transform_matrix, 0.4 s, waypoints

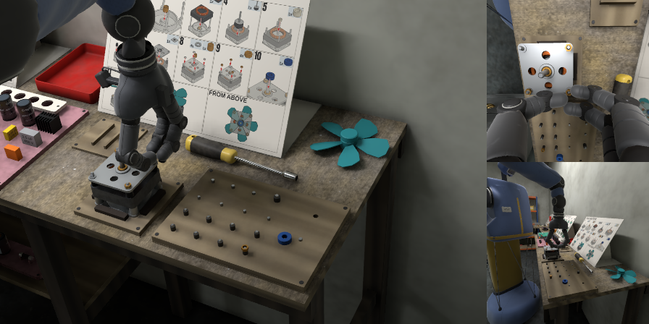R 666 13 66, -1 0 -100, 60 80 -1, 0, tips 0 -12 159, 15 13 161, -15 4 158. Camera 787 -917 766, 2 79 -62, 99 -9 -7
matrix: -0.802 0.597 -0.007 0.666 0.597 0.802 -0.004 0.013 0.003 -0.007 -1.000 0.066; gripper: 0.000; thumb: 0.000 -0.012 0.159; index: 0.015 0.013 0.161; middle: -0.015 0.004 0.158

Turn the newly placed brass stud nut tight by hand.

matrix: -0.641 0.767 -0.006 0.666 0.767 0.641 -0.007 0.012 -0.002 -0.009 -1.000 0.065; thumb: 0.000 -0.013 0.159; index: 0.015 0.014 0.161; middle: -0.015 0.005 0.158
